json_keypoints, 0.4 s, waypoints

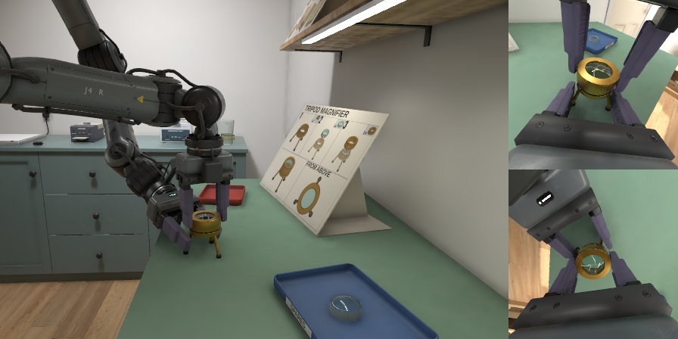R 354 -102 72, 0 0 -100, 98 17 0, 59. L 348 -91 28, 43 -82 -37, -89 -46 0, 65. Base. Camera 218 -729 317, 34 91 -23, 94 -34 2
{"right": {"points": [353.8, -102.6, 192.2, 314.9, -108.9, 72.2, 392.7, -95.2, 72.2]}, "left": {"points": [296.2, 7.8, 72.2, 309.7, -110.8, 27.9, 385.5, -71.5, 28.0]}, "base": [0.0, 0.0, 0.000]}

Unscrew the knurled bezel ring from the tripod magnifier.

{"right": {"points": [354.8, -101.8, 192.2, 338.0, -130.9, 72.2, 371.5, -72.6, 72.2]}, "left": {"points": [295.5, 8.2, 69.7, 314.3, -107.7, 25.0, 379.8, -73.2, 24.6]}, "base": [0.1, 0.6, 0.000]}
